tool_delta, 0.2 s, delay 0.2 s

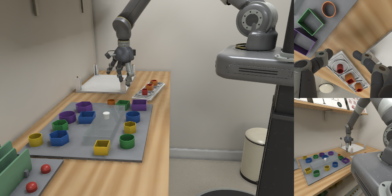R -120 351 1226, -3 100 5, -56 -6 83, 48, tips 0 -37 176, 30 125 157, 0 35 178, -30 122 159. Camera 472, 0 35 94, 100 1 0

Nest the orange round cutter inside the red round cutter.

R587465506500499522501t500500500i500500500m500500500r500503497
